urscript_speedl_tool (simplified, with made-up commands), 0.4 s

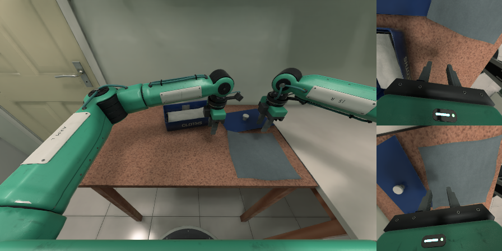R 334 391 417, 0 100 1, 3 1 -100, 38. L 105 391 400, -1 100 0, 10 0 -100, 39. Base. Head 0 43. Camera 495, 0 68 73, 100 0 0

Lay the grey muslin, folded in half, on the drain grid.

right: speedl(in_tool([0.170, 0.126, 0.015, -0.01, -0.02, 0.17]), a=5)
right: rq_move(158)
left: speedl(in_tool([0.159, 0.108, 0.013, 0.00, 0.00, 0.10]), a=5)
left: rq_move(158)
set_base([0.000, 0.000, 0.000])
set_head([0.00, 0.00])
